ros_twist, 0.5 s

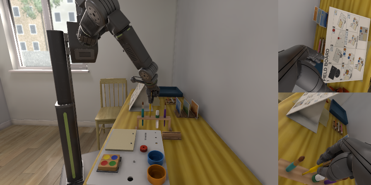R 349 -442 170, 0 0 -100, 66 75 0, 0, tips 12 33 104, 21 47 106, 5 42 104, -8 35 47, -18 35 43. L 403 101 440, 6 47 -88, -56 74 36, 81, tips 13 10 103, 18 -89 104, 3 -90 105, -11 -90 102, -24 -88 86. Base. Camera 20 -1077 406, 37 89 -25, 92 -38 0

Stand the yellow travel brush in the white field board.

right_twist: {linear: {x: -0.069, y: -0.176, z: 0.077}, angular: {x: 0.00, y: 0.00, z: -0.55}}
right_gripper: {position: 0.000}
right_thumb: {thumb_x: 0.000, thumb_y: 0.002, thumb_z: -0.001}
right_index: {index_x: 0.000, index_y: 0.000, index_z: 0.000}
right_middle: {middle_x: 0.000, middle_y: 0.000, middle_z: 0.000}
right_ring: {ring_x: -0.002, ring_y: 0.002, ring_z: 0.000}
right_little: {little_x: 0.000, little_y: 0.000, little_z: 0.000}
left_twist: {linear: {x: 0.000, y: 0.000, z: 0.000}, angular: {x: 0.00, y: 0.00, z: 0.00}}
left_gripper: {position: 0.081}
left_thumb: {thumb_x: 0.000, thumb_y: 0.000, thumb_z: 0.000}
left_index: {index_x: 0.000, index_y: 0.000, index_z: 0.000}
left_middle: {middle_x: 0.000, middle_y: 0.000, middle_z: 0.000}
left_ring: {ring_x: 0.000, ring_y: 0.000, ring_z: 0.000}
left_little: {little_x: 0.000, little_y: 0.000, little_z: 0.000}
cmd_vel: {linear: {x: 0.000, y: 0.000}, angular: {z: 0.000}}
